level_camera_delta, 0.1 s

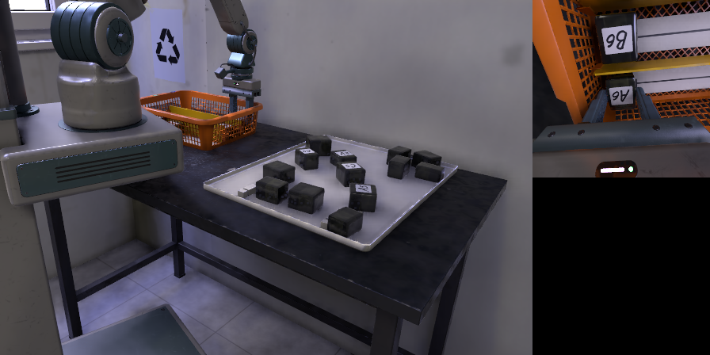R -67 332 1271, -1 100 0, -82 -1 57, 45. Base. Camera 379, 1 38 92, 100 -3 0

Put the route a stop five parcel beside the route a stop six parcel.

R503449495500497500512 B500500500
